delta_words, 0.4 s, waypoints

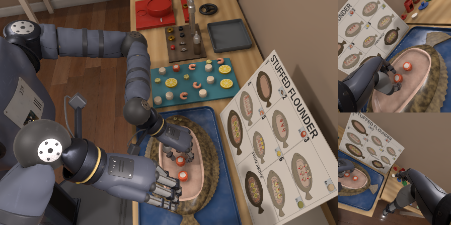R -106 514 226, 0 100 0, 100 0 0, 96, tips 15 -12 123, 21 106 124, 4 106 125, -13 107 122, -28 104 102. L -53 776 435, 0 100 0, -97 0 24, 19, tips 15 -23 124, 15 -70 125, 7 -45 63, -10 -43 56, -22 -41 51. Base. Camera 824, -9 78 62, 99 11 0

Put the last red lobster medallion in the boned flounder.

R right 0 L left 1 up 37 away 48 open 5t500504500i500496500m499501509r500503505l501502505 B500500500
